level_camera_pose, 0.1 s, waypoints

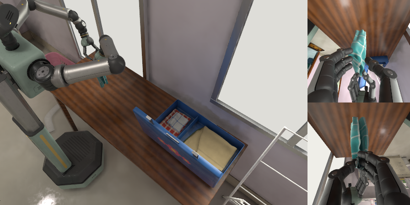R -393 1148 1217, -39 87 31, -63 -1 -78, 0, tips 0 -10 146, 23 6 145, 0 7 149, -23 5 145. L -453 1167 1297, 29 80 -52, 88 -1 48, 30, tips 0 24 145, 23 -23 146, 0 -23 147, -23 -23 147. Base. Camera 1452, 0 80 60, 100 0 0
R402787554461587531437499422000t500500500i500500500m500500500r500500500 L387792574529580448588499548030t500500500i500500500m500500500r500500500 B500500500

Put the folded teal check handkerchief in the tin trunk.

R402787554461586532437500422000t500517492i500501500m500474486 L389791573521583449593499537030
